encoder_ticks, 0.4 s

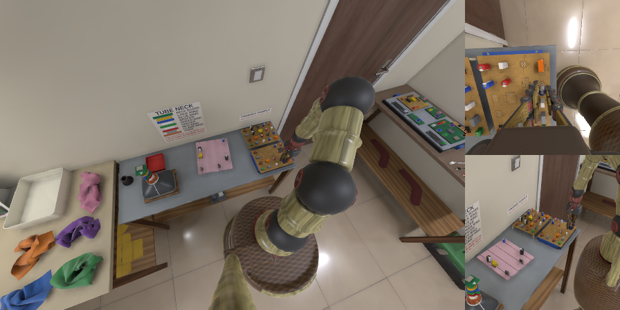R joints 35 20 44 96 1 20 48, 422 -270 77, 0 1 -100, -100 -10 0, 13. Torso joints 268. Camera 40 172 1002, 47 -11 -88, -22 -97 0
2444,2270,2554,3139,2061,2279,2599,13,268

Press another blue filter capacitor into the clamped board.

2443,2282,2561,3133,2058,2263,2601,0,268
